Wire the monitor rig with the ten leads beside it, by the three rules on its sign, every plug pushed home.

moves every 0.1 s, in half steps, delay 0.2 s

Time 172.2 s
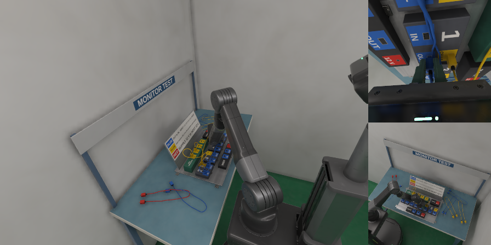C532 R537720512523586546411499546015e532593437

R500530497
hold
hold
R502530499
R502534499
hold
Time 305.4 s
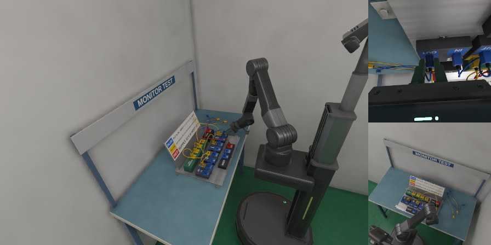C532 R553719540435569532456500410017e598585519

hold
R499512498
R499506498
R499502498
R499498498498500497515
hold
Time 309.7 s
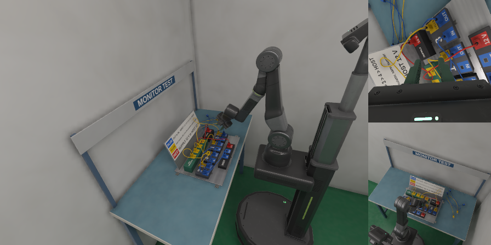C532 R537686516476582552551556435035e591560463

R482498488
R494498495
hold
R501500502
hold
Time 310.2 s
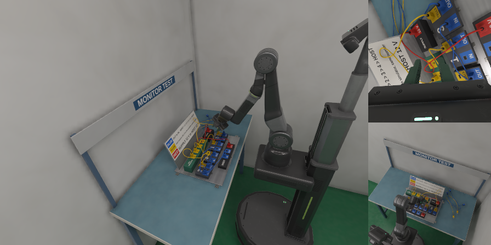C532 R530686512476582552551557435035e587561461

B500499500
B501494500
B503485500
B506475500
B508464499
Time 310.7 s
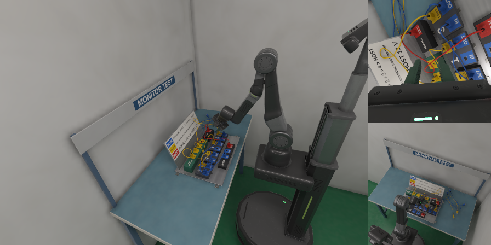C532 R531686514476582552551557435035e587561462

B509455499
B511447499
B512442499
B513437499
B513434499
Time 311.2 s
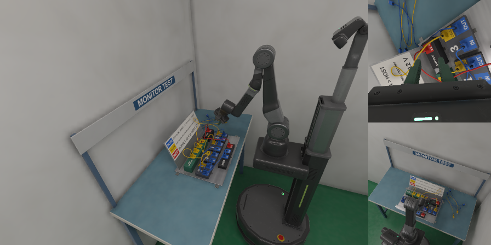C532 R537686536476582552551557435035e592561482

B514433499
B514434499
B513436500
B512440500
B511446499
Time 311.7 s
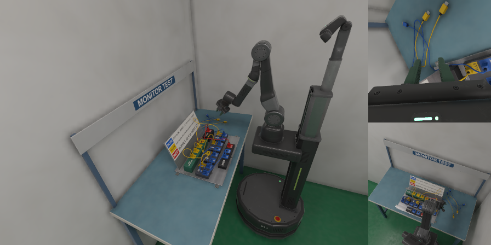C532 R547686571476582552550556435035e602561516

B510454499
B508463499
B506472500
B503482500
hold
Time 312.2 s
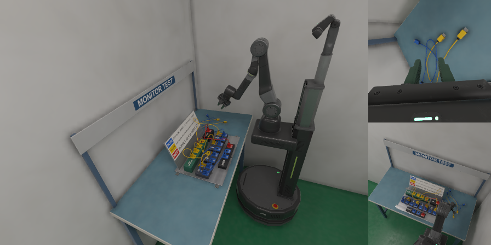C532 R554686597476582552550556434035e609561543

hold
hold
hold
hold
hold
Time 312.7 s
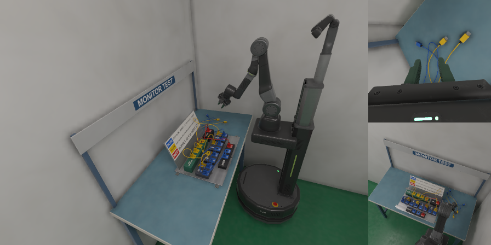C532 R554686599476582552550557435035e611561547

hold
R489504515504496495500
R474510533507492490500
R454522560515482480500
R440532578525472470500
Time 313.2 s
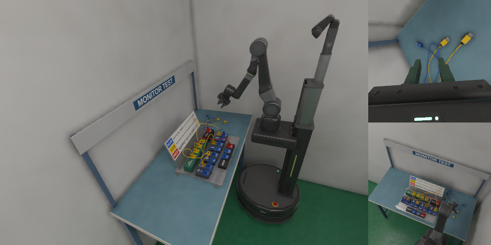C532 R554686600477582553552556436035e609561548

R439538580530466463500
R446538573532464459500
R454538563532464459500
R460540554532464459500
R465542547532464459500
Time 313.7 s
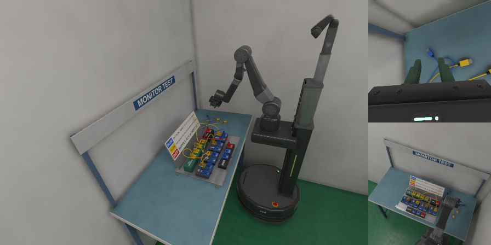C532 R539696621485573566583546468035e589572561

R470548541532462459500
R474556536532462459500
R478564531532466462500
R482568520525472470500
R491564511518482480500
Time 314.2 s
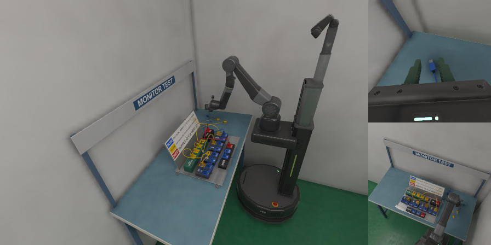C532 R530709632485557581599514508035e571589574

R496544505509490491500
R501524502
R502506499500500500500
R502500499
hold
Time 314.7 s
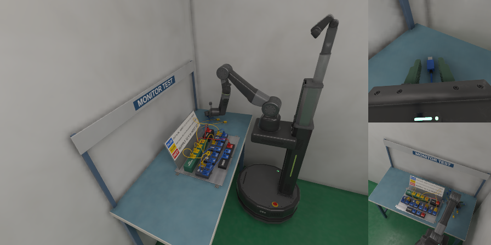C532 R528722635482550585598500521035e562604582

hold
hold
R501508504
R498518511
R499530516500498500500
R499534516
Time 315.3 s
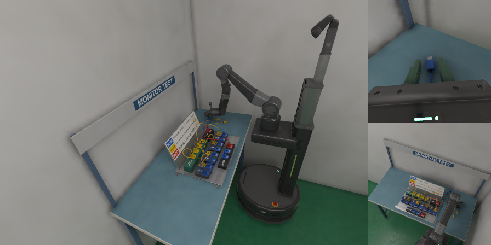C532 R528723636482550585598500521035e561605582

R500528510
R501516504
hold
R502500499
R502500499500500500465
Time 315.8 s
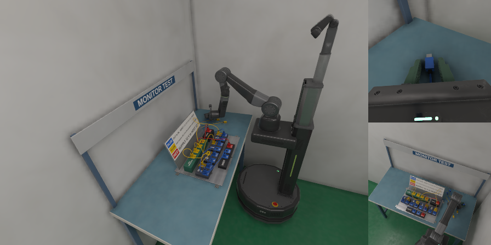C532 R527730639481550585598500521035e560612587

hold
hold
hold
hold
hold
hold
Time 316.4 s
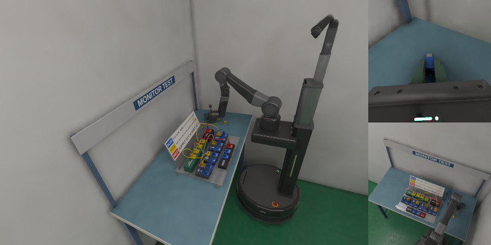C532 R527730639481550585598500521017e560612587

hold
R500476497
R501450492
R501416477500500503500
R502394459497502507500
R502390434493508517500
